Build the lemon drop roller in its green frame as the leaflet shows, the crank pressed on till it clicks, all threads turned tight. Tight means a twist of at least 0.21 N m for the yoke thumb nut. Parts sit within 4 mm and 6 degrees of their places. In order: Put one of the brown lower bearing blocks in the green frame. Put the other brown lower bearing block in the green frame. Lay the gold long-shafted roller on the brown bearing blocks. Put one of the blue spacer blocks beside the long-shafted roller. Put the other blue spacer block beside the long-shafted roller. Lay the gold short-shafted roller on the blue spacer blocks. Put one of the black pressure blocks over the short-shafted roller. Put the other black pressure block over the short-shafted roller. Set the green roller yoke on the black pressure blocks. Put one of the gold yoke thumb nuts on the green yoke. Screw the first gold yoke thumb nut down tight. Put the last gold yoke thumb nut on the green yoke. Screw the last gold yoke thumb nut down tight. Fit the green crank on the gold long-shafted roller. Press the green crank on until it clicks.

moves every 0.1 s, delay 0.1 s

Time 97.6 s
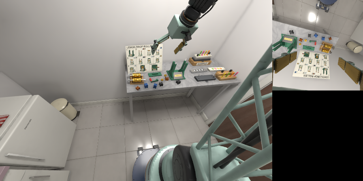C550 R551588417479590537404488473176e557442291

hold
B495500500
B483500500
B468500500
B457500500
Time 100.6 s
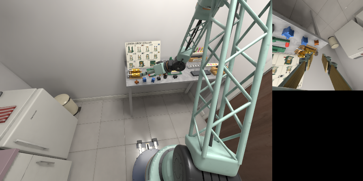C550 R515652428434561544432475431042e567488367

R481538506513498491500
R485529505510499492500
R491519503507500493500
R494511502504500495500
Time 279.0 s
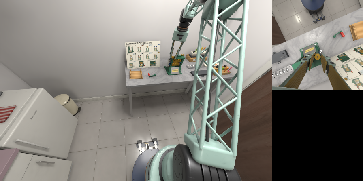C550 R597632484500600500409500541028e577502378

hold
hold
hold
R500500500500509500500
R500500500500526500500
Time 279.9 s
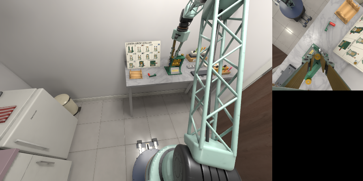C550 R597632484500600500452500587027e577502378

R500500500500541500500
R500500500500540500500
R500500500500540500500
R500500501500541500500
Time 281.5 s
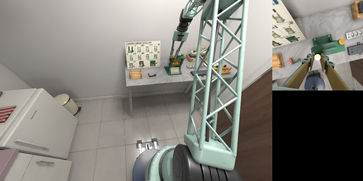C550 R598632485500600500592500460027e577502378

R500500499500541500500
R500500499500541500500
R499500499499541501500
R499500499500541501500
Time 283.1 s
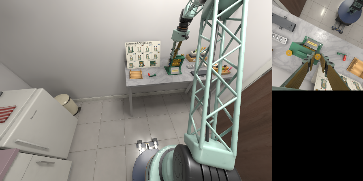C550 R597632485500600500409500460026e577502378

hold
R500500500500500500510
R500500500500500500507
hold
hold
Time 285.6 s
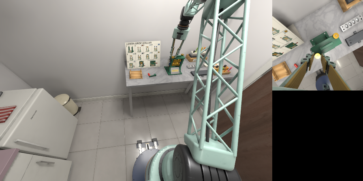C550 R598628485500600500593500464033e577501377

R500500500500459500500
R500500500500459500500
R500500500500459500500
R500500500500460500500
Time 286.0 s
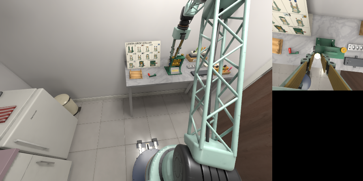C550 R598628485500600500598500518033e577501377

R500500500500460500500
R500500500500459500500
R500500500500459500500
R500500500500459500500
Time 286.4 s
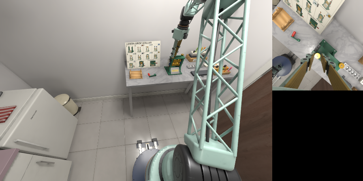C550 R598628485500600500564500577033e577501377

R500500500500459500500
R500500500500459500500
R500500500500460500500
R500500500500460500500
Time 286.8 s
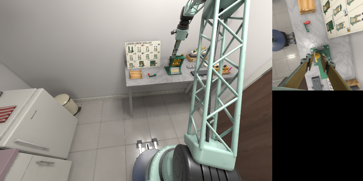C550 R598628485500600500507500600033e577501377

R500500500500459500500
R500500500500459500500
R500500500500459500500
R500500500500459500500
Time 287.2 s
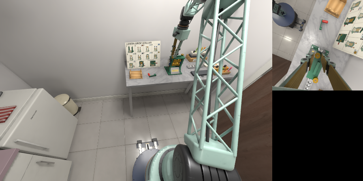C550 R598628485500600500448500585033e577501377

R500501500500459500500
R500502500500463501500
R500507500500477501500
R500512500500492500500
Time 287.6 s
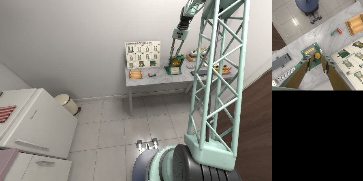C550 R598629485500600500410500543034e577501377

hold
R500503500
hold
hold
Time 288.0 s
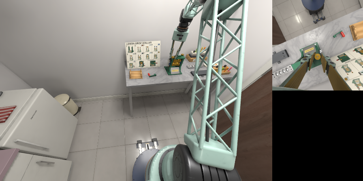C549 R598632485500600500409500541034e577502378

R500500500500500500480
hold
hold
hold
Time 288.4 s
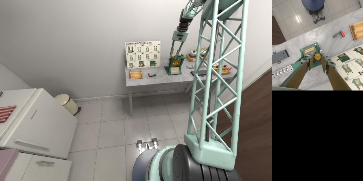C550 R598632484500600500409500541027e577502378

R500500500500503500500
R500500500500517500500
R500500500500533500500
R500500500500540500500
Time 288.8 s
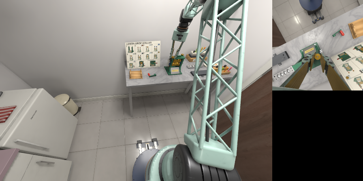C550 R598632484500600500417500556027e577502378

R500500500500541500500
R500500500500541500500
R500500500500541500500
R500500500500541500500
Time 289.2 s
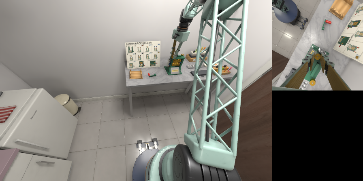C550 R598632484500600500466500594027e577502378

R500500500500540500500
R500500500500541500500
R500500500500541500500
R500500500500541500500
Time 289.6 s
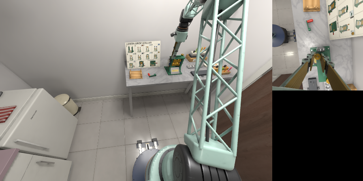C550 R598632484500600500527500596027e577502378

R500500501500541500500
R500500500500541500500
R500500500500541500500
R500500500500541500500
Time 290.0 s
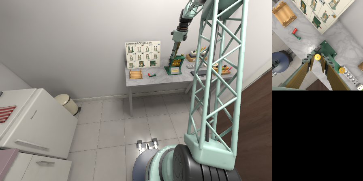C550 R597632485500600500573500569027e577502378

R501500500500541500500
R500500500500541500500
R500500500500541500500
R500500500500541500500
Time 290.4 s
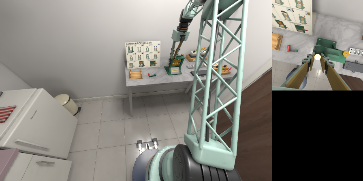C550 R597632485500600500600500506027e577502378

R500500499500542500500
R500500499500541500500
R500500499500541500500
R500500499500541500500
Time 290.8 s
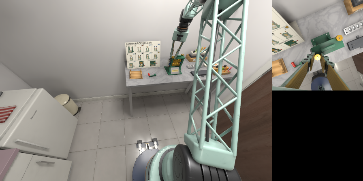C550 R598632485500600500588500453026e577502378

R499500499500541500500
R499500499499541500500
R499500499499541501500
R499500500500541501500
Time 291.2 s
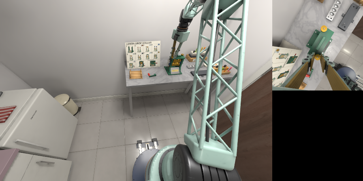C550 R598632485500600500537500407026e577502378

R499500500500541500500
R499500500500541500500
R499500500500540500500
R499500501500541500500
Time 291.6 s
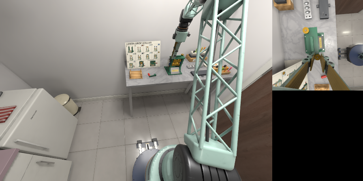C550 R598632484500600500476500403026e577502378

R499500501500541500500
R500500500501542501500
R500500500502541501500
R500500500500538500500
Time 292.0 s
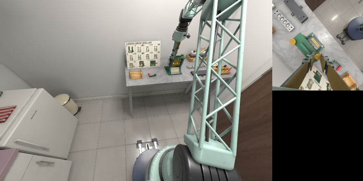C550 R597632485499600500424500435026e577501377

R500500500499524499500
hold
hold
hold
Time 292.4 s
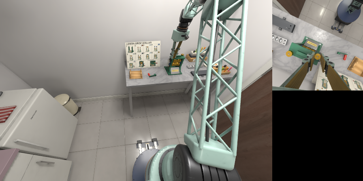C550 R597632485500600500409500460026e577502378

R500500500500500500510
R500500500500500500507
hold
hold
R501497500
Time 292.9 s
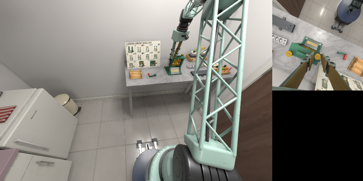C550 R597632485500600500409500460034e577502378

R500490500
R500488500500491500500
R500492500500474500500
R500498500500462500500
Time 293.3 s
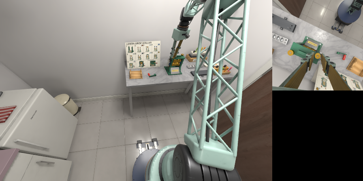C549 R598629485500600500413500450034e577500377

R500500499500459500500
R500500499500459500500
R500500500499459500500
R500500500499459500500
